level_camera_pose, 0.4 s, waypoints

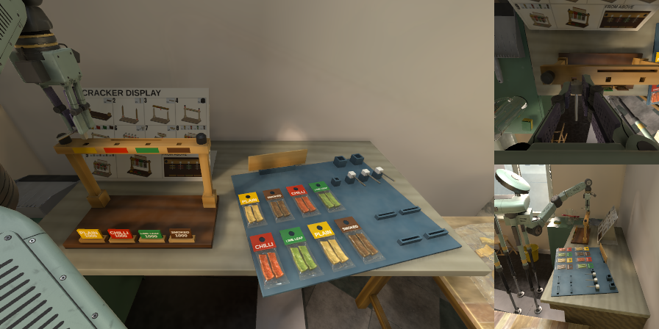R -384 205 442, 0 100 1, 100 0 0, 18. Base. Head -20 36. Camera 493, 0 59 81, 100 0 0
R404551360500600501600500500018 B500500500 E500500

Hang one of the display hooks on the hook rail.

R403553360500600500600500500008 E499500
